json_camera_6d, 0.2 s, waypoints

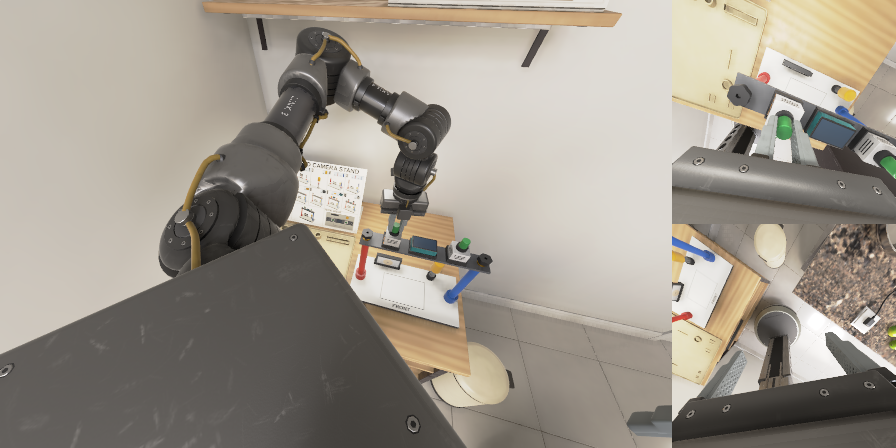R 340 237 188, 0 66 75, 53 64 -56, 110. L 173 8 647, 0 66 75, 99 8 -7, 19. Base. Head 58 49. Camera 834, 0 -66 -75
{"right": {"position": [0.340, 0.237, 0.188], "rotation": [0.846, -0.400, 0.353, 0.533, 0.635, -0.558], "gripper": 0.110}, "left": {"position": [0.173, 0.008, 0.647], "rotation": [0.107, -0.748, 0.655, 0.994, 0.079, -0.072], "gripper": 0.019}, "base": [0.000, 0.000, 0.000], "head": [1.008, 0.848]}

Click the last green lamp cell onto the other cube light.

{"right": {"position": [0.341, 0.236, 0.189], "rotation": [0.846, -0.400, 0.353, 0.534, 0.635, -0.558], "gripper": 0.110}, "left": {"position": [0.173, 0.008, 0.648], "rotation": [0.107, -0.748, 0.655, 0.994, 0.079, -0.072], "gripper": 0.000}, "base": [0.000, 0.000, 0.000], "head": [1.006, 0.849]}
